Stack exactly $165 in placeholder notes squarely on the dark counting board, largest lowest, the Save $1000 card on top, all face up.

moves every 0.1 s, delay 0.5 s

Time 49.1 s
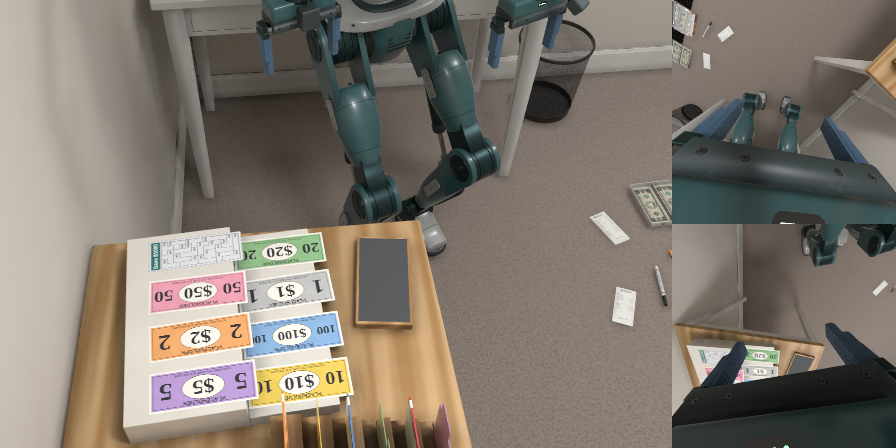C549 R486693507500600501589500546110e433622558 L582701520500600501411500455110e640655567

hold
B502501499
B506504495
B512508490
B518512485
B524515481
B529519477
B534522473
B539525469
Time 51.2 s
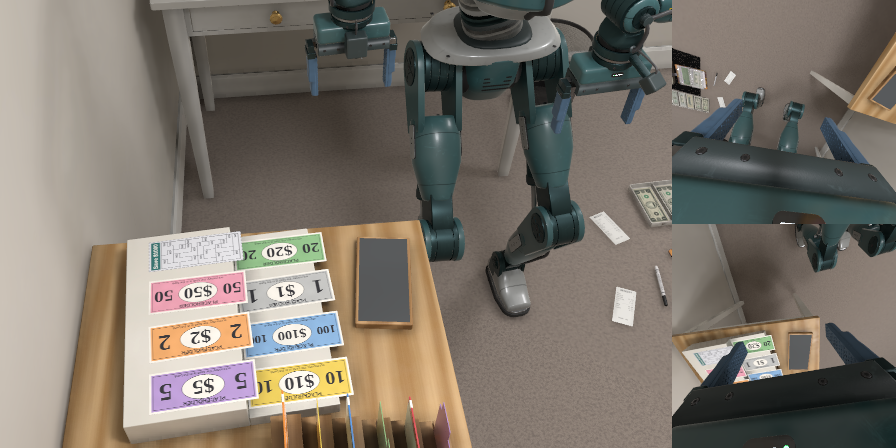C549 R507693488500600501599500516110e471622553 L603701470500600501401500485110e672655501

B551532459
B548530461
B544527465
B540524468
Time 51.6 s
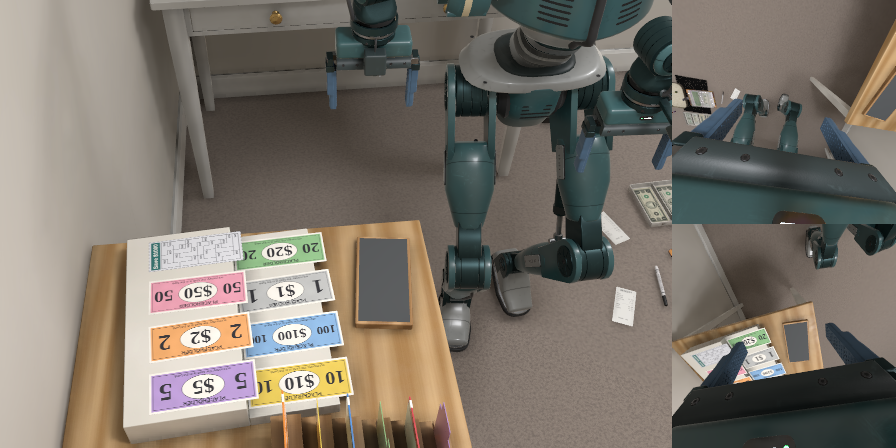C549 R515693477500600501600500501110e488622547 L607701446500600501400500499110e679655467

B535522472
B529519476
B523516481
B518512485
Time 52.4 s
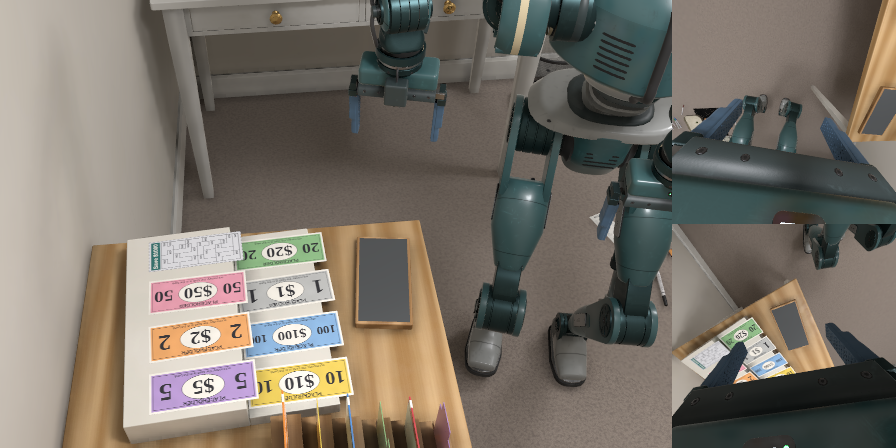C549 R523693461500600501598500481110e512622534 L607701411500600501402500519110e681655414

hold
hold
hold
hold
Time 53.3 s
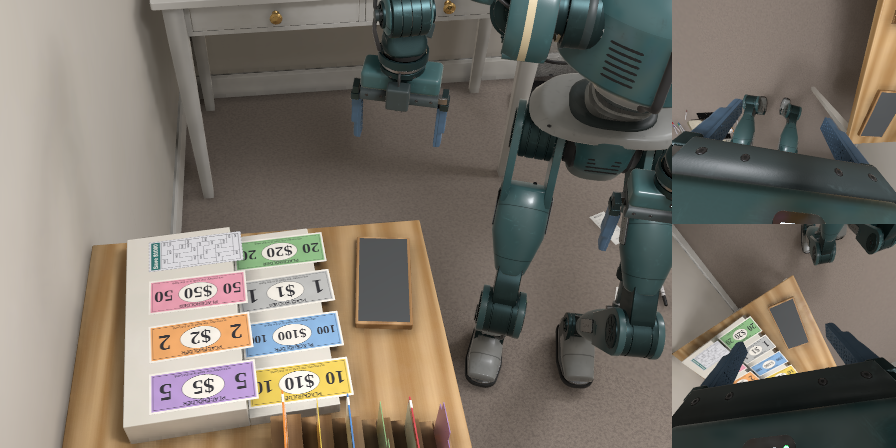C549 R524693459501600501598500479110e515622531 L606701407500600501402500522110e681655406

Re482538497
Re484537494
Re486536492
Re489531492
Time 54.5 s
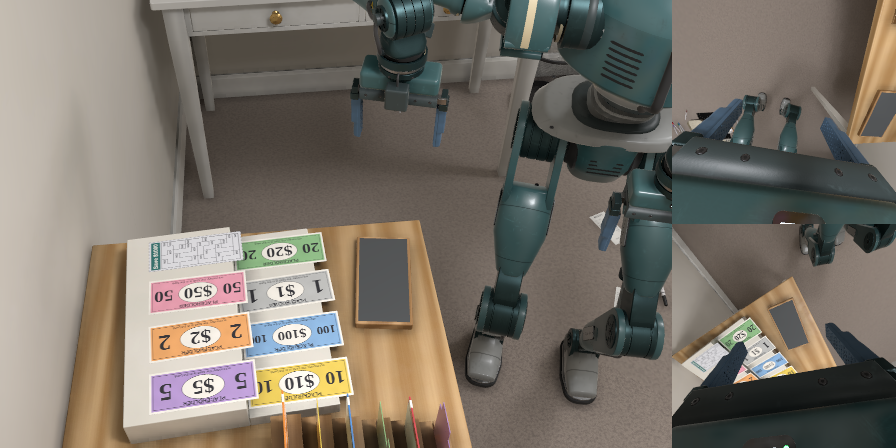C549 R523693459501600501598499478110e499658527 L606701407500600501402500522110e681655406

Re498506497
hold
Re499505498 Le500500499
hold
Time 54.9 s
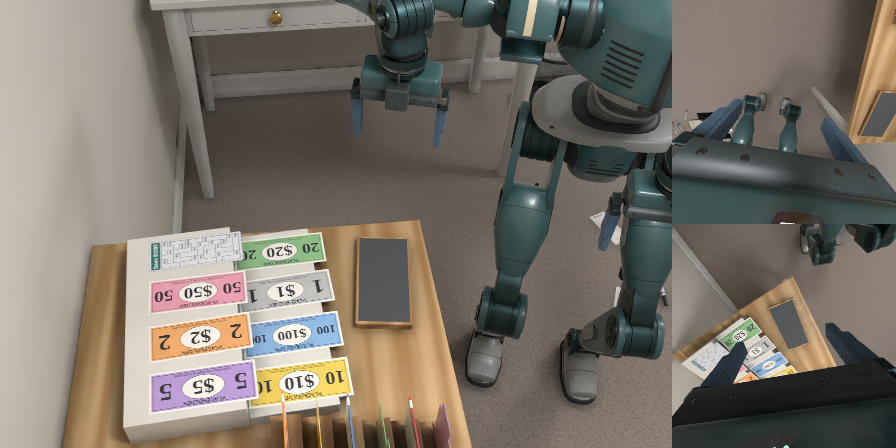C549 R523693459500600501598500478110e499661526 L606701407500600501402500522110e681655406

hold
R500501500e499503499
R500501500500500499500e499506498 Le500501499
Re498504498
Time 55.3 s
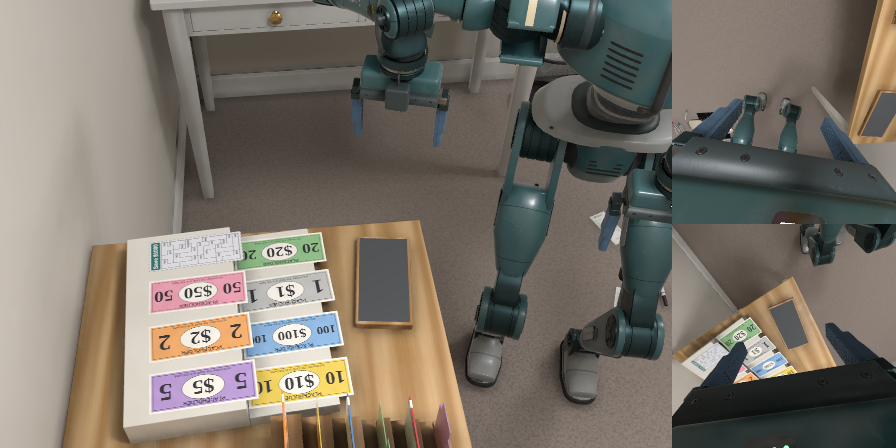C549 R524693459500600501598500479110e498663525 L606701407500600501402500522110e681655406

hold
R501500500
Re499501499
R500502498500500501460e499501498
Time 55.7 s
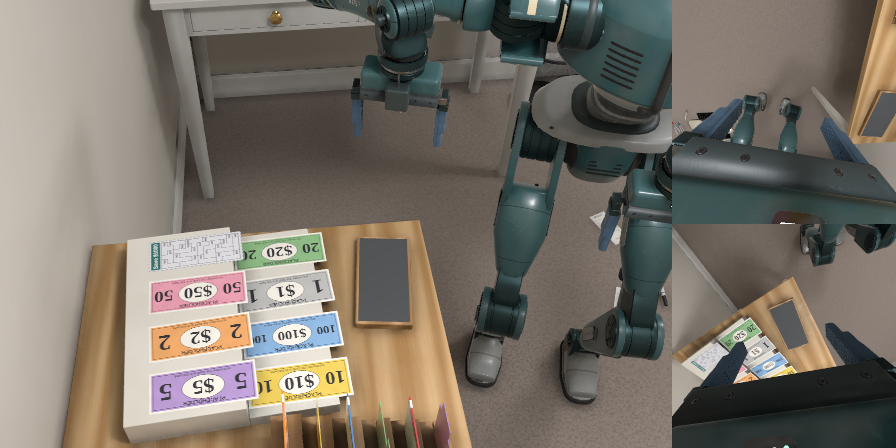C549 R524693459500600501598500479110e498664524 L606701407500600501402500522110e681655406

R497510492500498505460e498500492
R494520483500496511460e497499484
R491531474500495517460e497498473
R489537469501494521460e497492467 Le500499501
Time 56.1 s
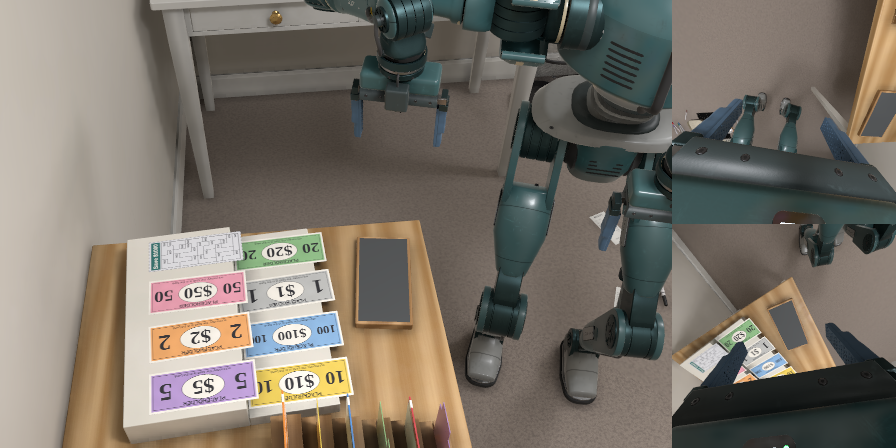C549 R524693459501600501598499479110e498665524 L606701407500600501402500522110e681655406

R488539466501493523460e499491460
R486542462500492526465e500492453
R486543461500492526500e502498450
R488539464500492524500
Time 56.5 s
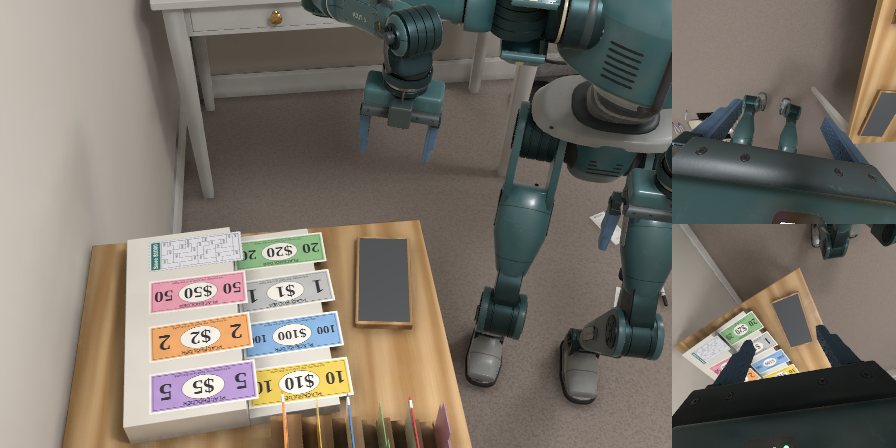C549 R522699453489599501598511482081e497666520 L606701407500600501402500522110e681655406

R488538465500492523500
R489538465500492523500
R489538464501493523500
R490536466501493522500e523517451
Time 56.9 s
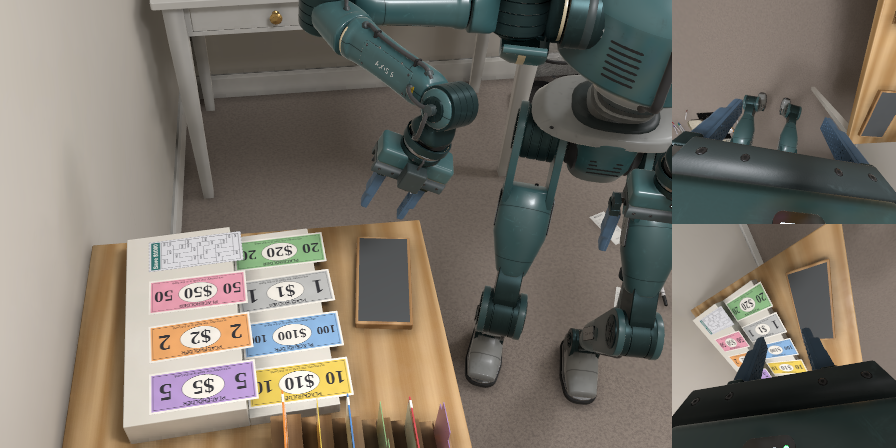C549 R517716439457590499590543492045e496663504 L606701407500600501402500522110e681655406

R493529472500494518500
R495520480499495513500
R497511489500497507500
R498506495500499503500
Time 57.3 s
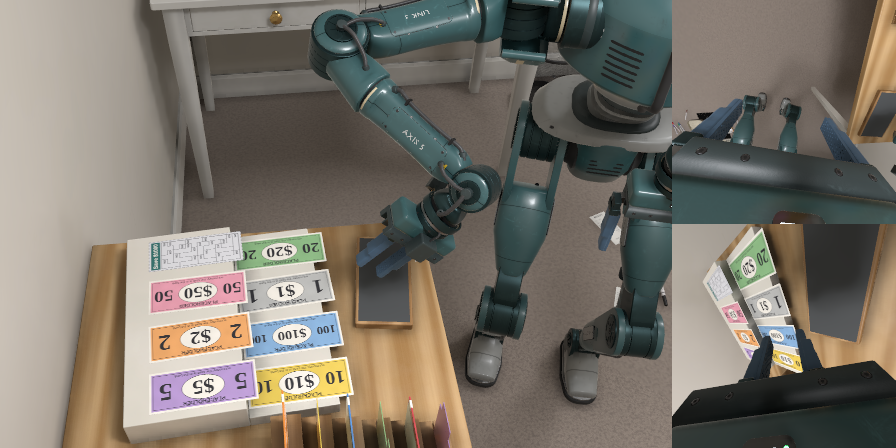C549 R511734421427568493568574503033e503669476 L606701407500600501402500522110e681655406

R499503498
R499502499500500501500
hold
R500500500
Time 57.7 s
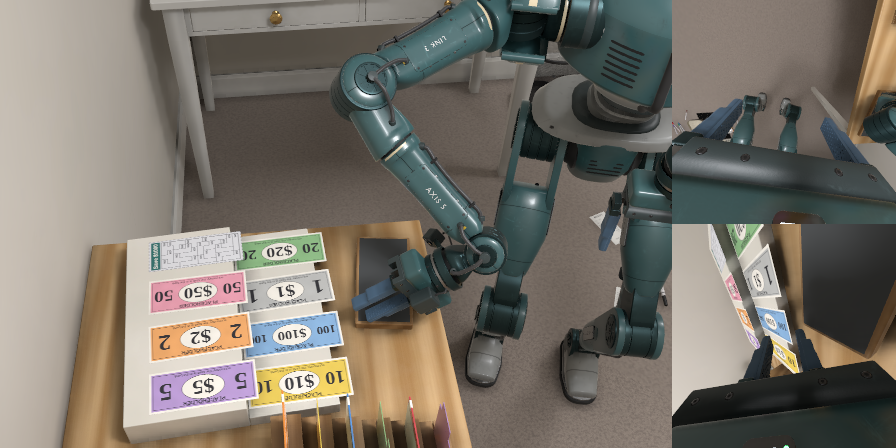C549 R509743412415552488551586507033e509674464 L606701407500600501402500522110e681655406

hold
hold
R493500496500499500500
R487501493
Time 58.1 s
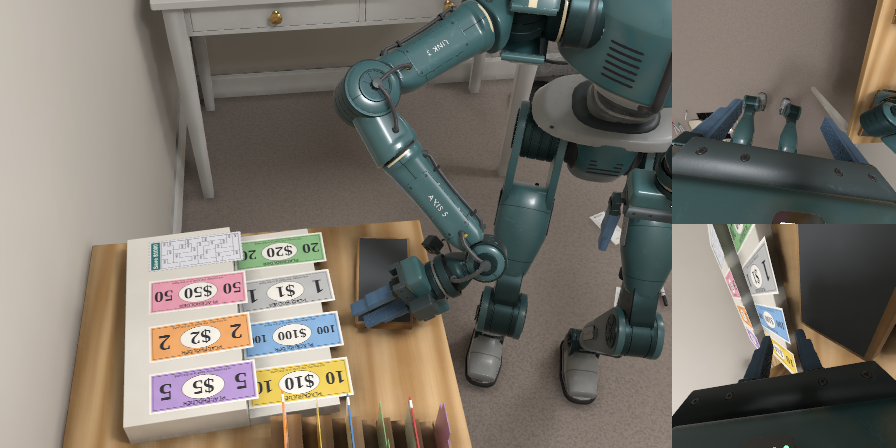C549 R508744411414550487549587507033e511675463 L606701407500600501402500522110e681655406

R483505495499499499500
R482509497
R483510498500500500500
R486507498
R490504498
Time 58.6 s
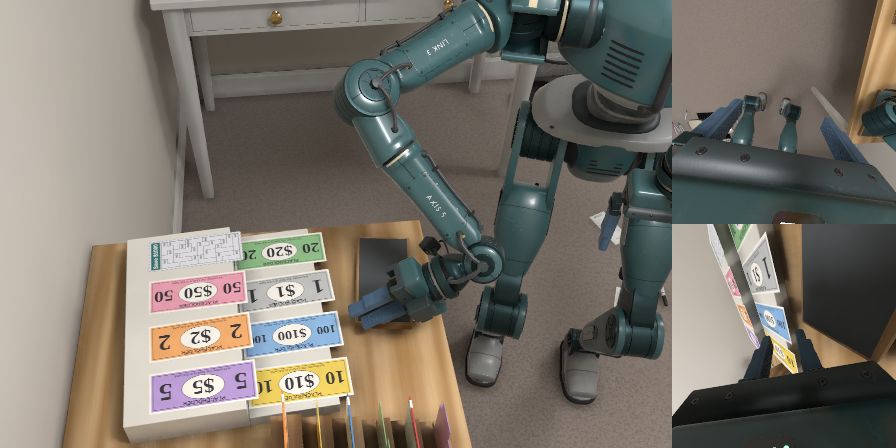C549 R507744410414550487549587508033e511675463 L606701407500600501402500522110e681655406

R494503499
R497502500
hold
hold
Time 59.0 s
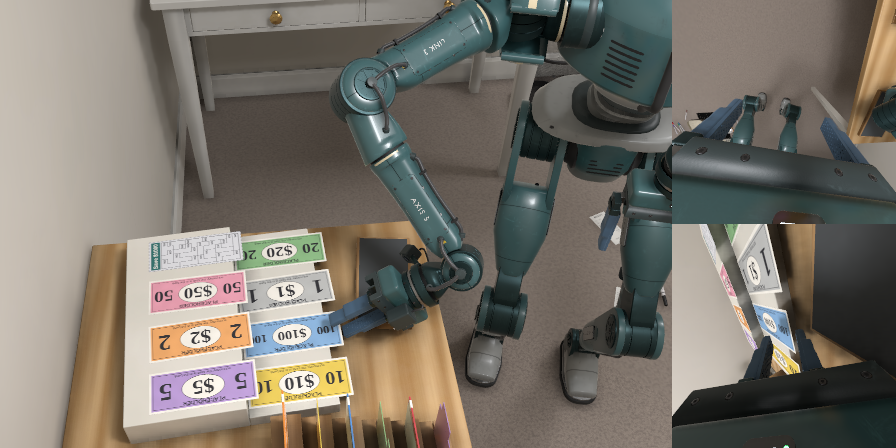C549 R499748409415550486550586507033e509676465 L606701407500600501402500522110e681655406

R500500500500500500467
hold
hold
hold
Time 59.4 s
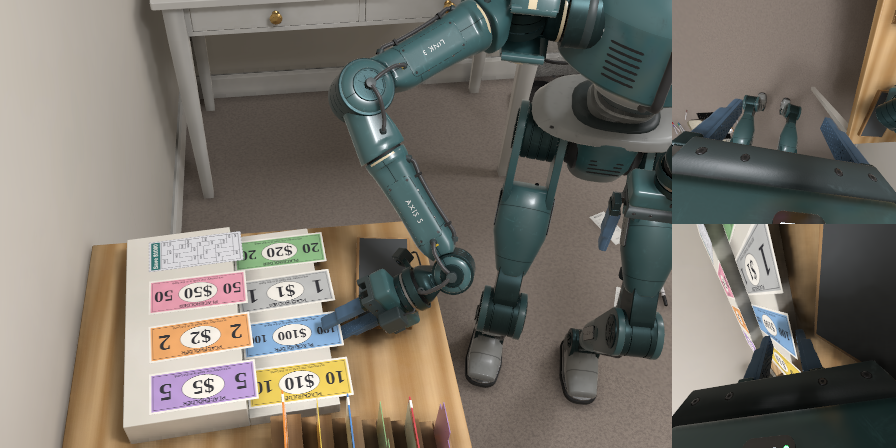C549 R497749408415550486550586507033e509676466 L606701407500600501402500522110e681655406

hold
hold
hold
hold
hold
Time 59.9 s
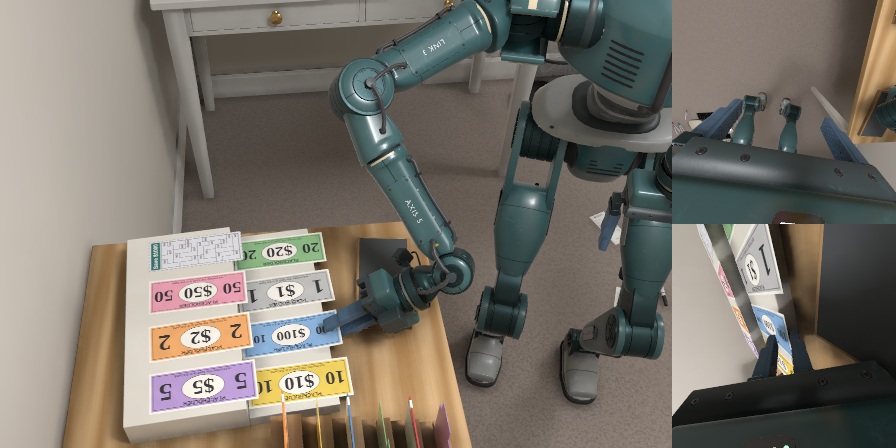C549 R497749408415550486550586507014e509676466 L606701407500600501402500522110e681655406

hold
R501485500
R502470500e494482506
R503458500e493476508
R504452501500499500500
R508452507500493500500
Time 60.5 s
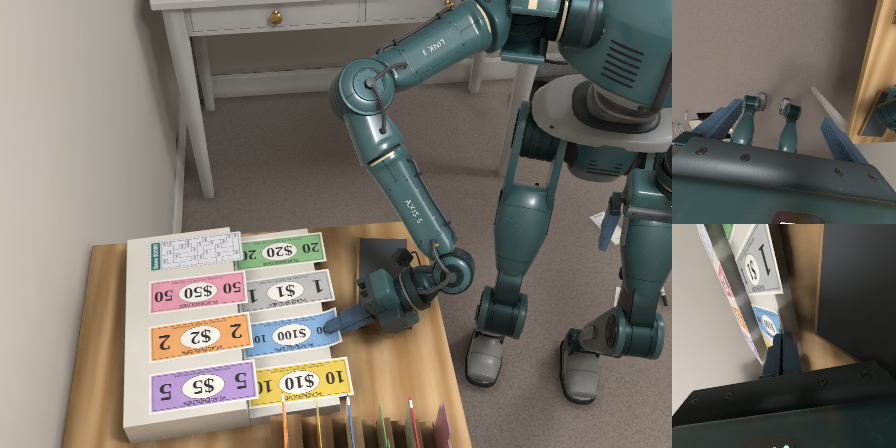C549 R497749408415550486550586507002e509676466 L606701407500600501402500522110e681655406

R511459514500485500500
R514476520500476501500
R516493525500470501500
R518501527500467500500e484514574
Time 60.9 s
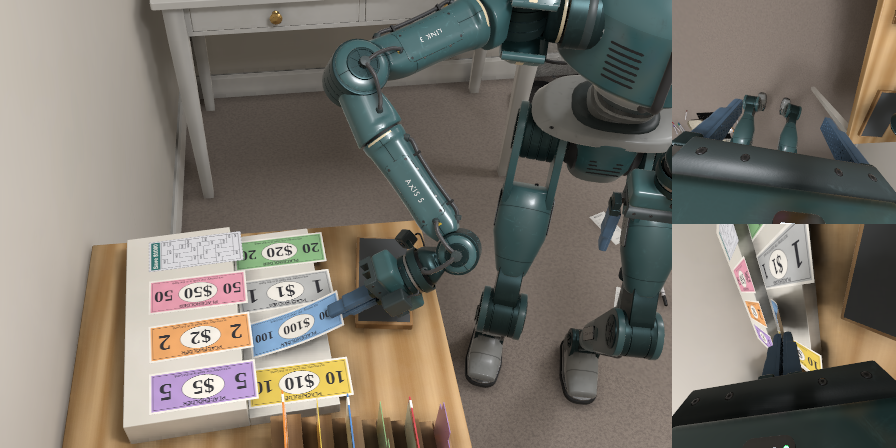C549 R498732409415551485550586508002e506668470 L606701407500600501402500522110e681655406

R518502527500467500500e493517585
R517502528500467501500
R518503528500467500500
R519504528500466500500
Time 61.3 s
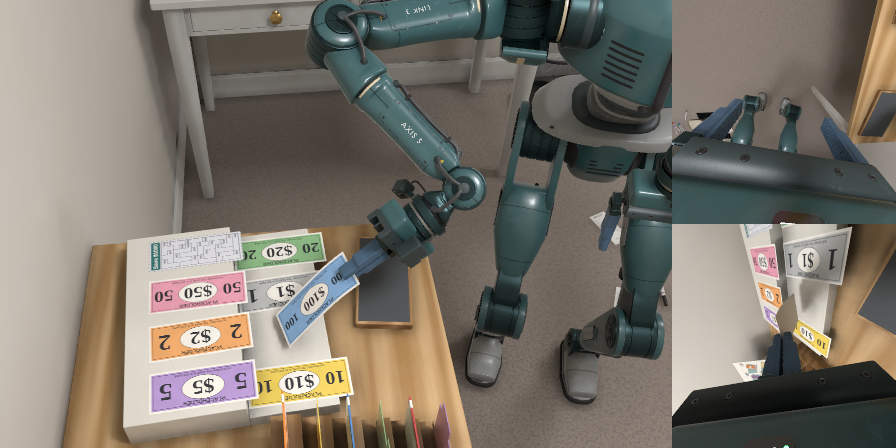C549 R503721415422550463546586521002e500663483 L606701407500600501402500522110e681655406

R518504527499467500500
R516503525499470500500
R513502522500474500500
R508501515500482500500
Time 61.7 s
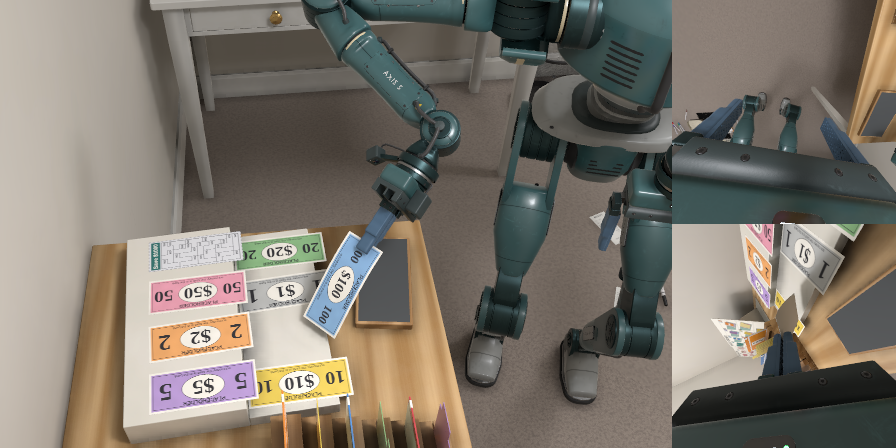C549 R511722427448550431531586540002e497669518 L606701407500600501402500522110e681655406

R504501509500490500500
R502501504500495500500
R501501502
R500500501500499500500
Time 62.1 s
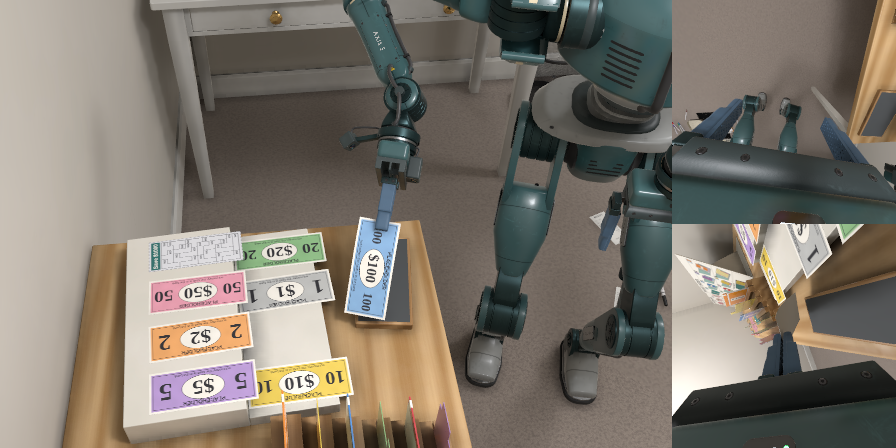C549 R519723438484550415510587549002e510669552 L606701407500600501402500522110e681655406

hold
hold
R500501500
hold
